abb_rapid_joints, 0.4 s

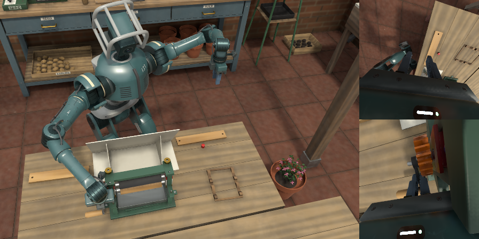R joints 106 59 -121 67 -65 94 -147, 454 -457 105, -28 16 -95, 50 87 -1, 7. L joints 129 67 -99 107 -67 111 -76, 376 328 315, 0 0 -100, 87 -49 0, 38. Torso joints 346. Base. Camera 1142 -741 1372, -47 50 -73, 69 72 5
T_ROB_R: MoveAbsJ [106.4,59.3,-121.3,66.7,-65.3,93.9,-147.1], vmax, fine, tool0;
T_ROB_R: g_MoveTo 7.0;
T_ROB_L: MoveAbsJ [128.6,66.5,-98.6,106.6,-66.9,111.3,-76.4], vmax, fine, tool0;
T_ROB_L: g_MoveTo 38.0;
Set_torso [346.5];
Set_base [0.0,0.0,0.0];

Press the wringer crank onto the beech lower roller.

T_ROB_R: MoveAbsJ [105.9,57.3,-120.6,66.8,-64.2,93.4,-144.8], vmax, fine, tool0;
T_ROB_R: g_MoveTo 0.3;
T_ROB_L: MoveAbsJ [128.4,66.8,-98.8,106.2,-67.2,111.2,-77.1], vmax, fine, tool0;
Set_base [0.0,0.1,0.0];
